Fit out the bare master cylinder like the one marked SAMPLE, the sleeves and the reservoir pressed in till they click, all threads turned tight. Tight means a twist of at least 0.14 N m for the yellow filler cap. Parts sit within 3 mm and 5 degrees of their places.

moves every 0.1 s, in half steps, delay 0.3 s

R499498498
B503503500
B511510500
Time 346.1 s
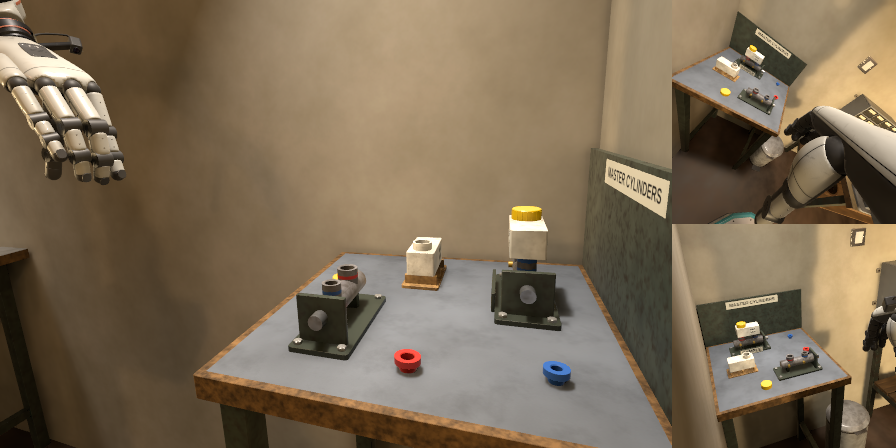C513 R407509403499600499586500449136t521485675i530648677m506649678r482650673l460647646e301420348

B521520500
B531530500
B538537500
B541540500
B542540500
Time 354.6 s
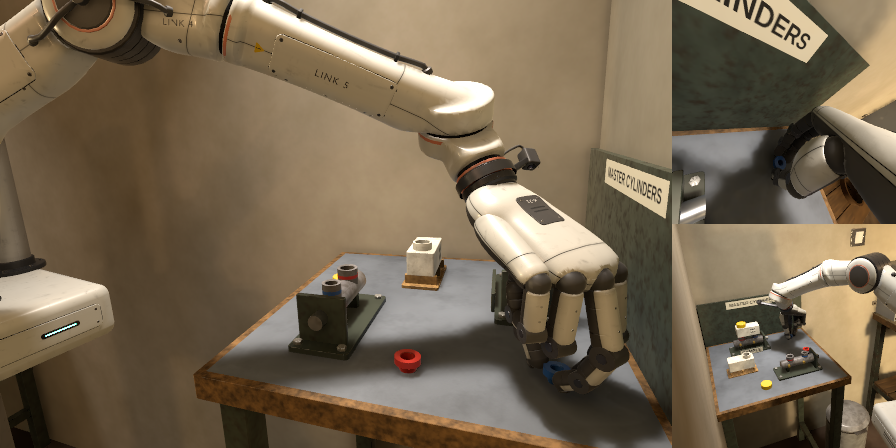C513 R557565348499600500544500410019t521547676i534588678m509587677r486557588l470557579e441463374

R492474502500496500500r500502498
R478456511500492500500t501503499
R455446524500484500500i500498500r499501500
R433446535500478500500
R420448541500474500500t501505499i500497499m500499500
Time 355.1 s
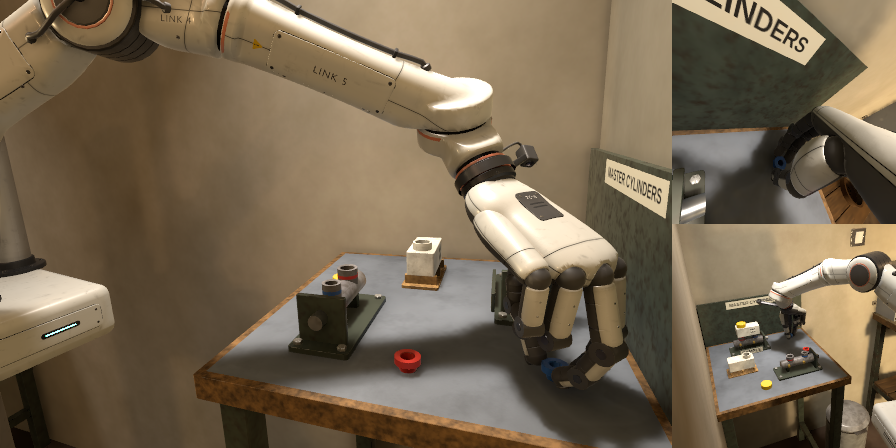C513 R557561349499600500546500411020t521546677i533587678m509586677r486559584l470558576e438459374

R413452545500472500500i499496499r500501499
R409456550501474502500t501505499m500498500r500501498l500501499
R407462551501474502500m500498499l500501498
R405464552501472502500t501505499i500496499r500501498
R405468552503472503500
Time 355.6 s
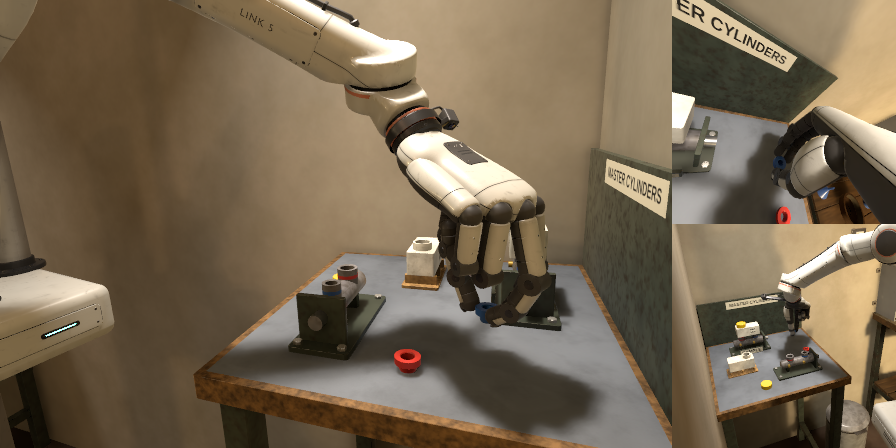C513 R537548360500600499565499424019t521546676i534587678m509586678r486559584l469558576e416435376

R405472552503472503500
R407478551501470504500
R412486547501472504500
R426498539501476504500
R451512525502482501500
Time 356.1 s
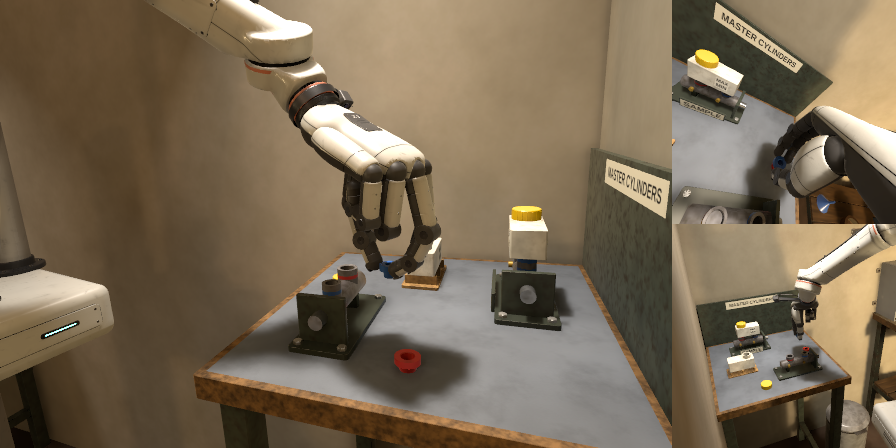C513 R509539375500600499585499447019t521546676i534587678m509586677r486560582l469559574e390421376

R477516513503488503500
R491508505
hold
R499500498500500500500t501503499m500499500
Rr500500501l501499501
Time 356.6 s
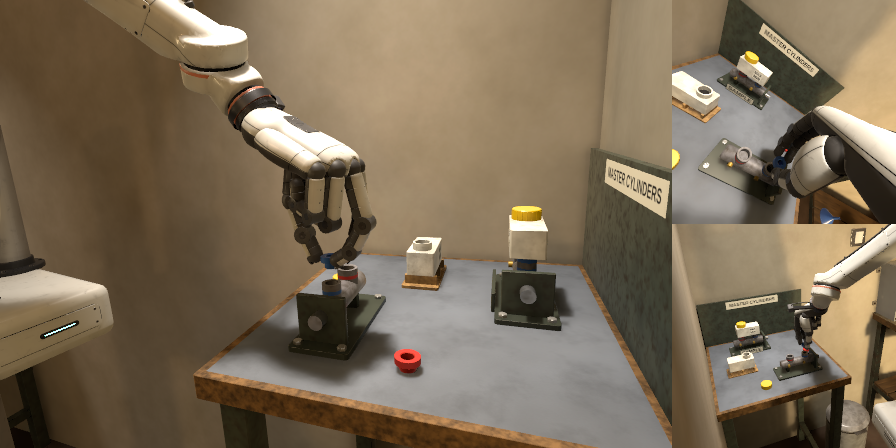C513 R497540382499600499592500460019t521546676i534587678m509586677r486560582l469559574e380419375

R498498499r500499502l501499502
R498504499t501504499i499497499
R498516499
R499522498
R499516498
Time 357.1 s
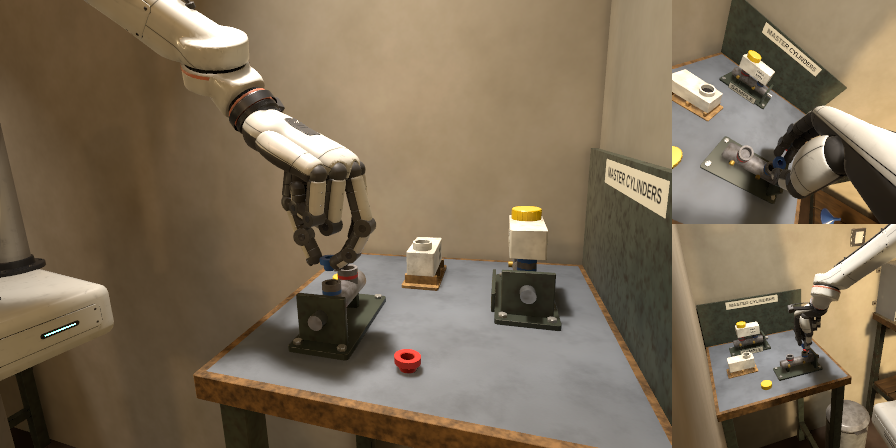C513 R497541382499600499592501460019t521546676i534587678m509586677r486559584l469558576e380419375

R498512499
R498510499
R498510499
R498510499
R498508499
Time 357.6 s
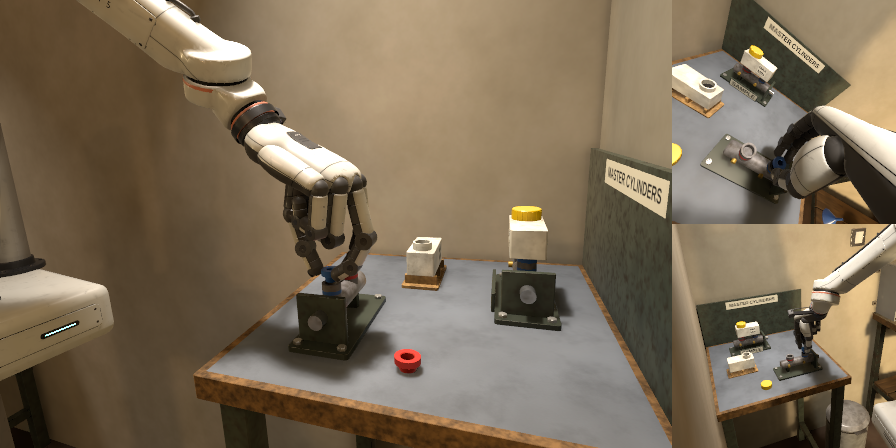C513 R497545382499600499592501460019t521546676i534587678m509586677r486559584l469558576e383420376

hold
hold
hold
Rt500501500i500499500m500499500
Rt500499500i500501500m500501500
R498498499t500498500m500502500
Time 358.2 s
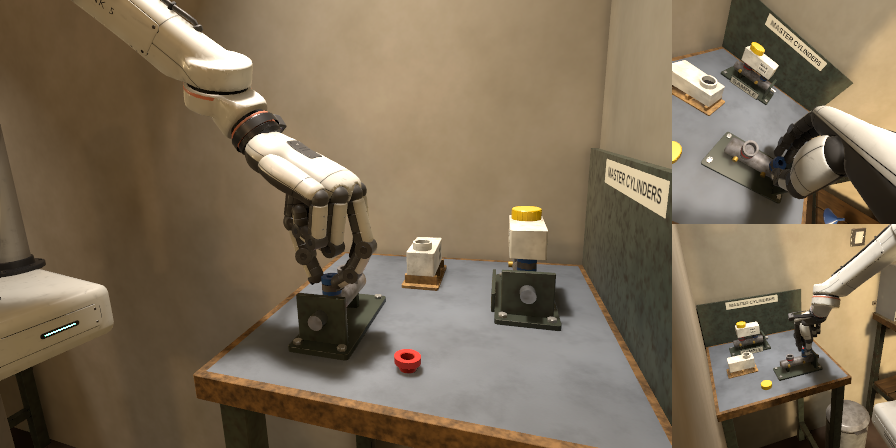C513 R498547382499600499592501460020t521545676i534587678m509586678r486559584l469558576e384420376

R496482499t500498500i500502500m500503500
R492466502t500497500i500503500m500503500
R480470508t500497500i500504500m500504500
R466492512t500497500m500504500r500499503l500498503
R474512510l501497504
R489524503l501497504
R498528501r500500503l501499503
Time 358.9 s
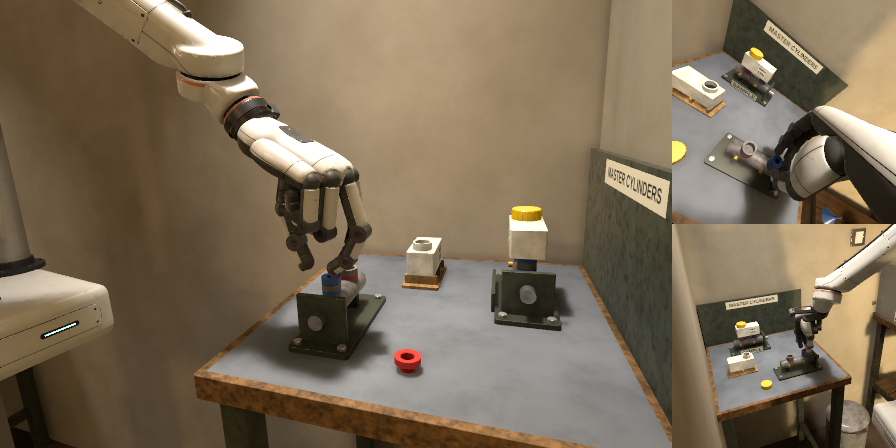C513 R493543383499600499592500460029t521541676i534592678m509591677r486559584l469557577e378419375

R496536499m500502501
R494536500i500503501m501503502r500500503l500501502
Ri501505502m501504502r500500503l500501502
Ri501507502
Ri502507503m501505503r500499502
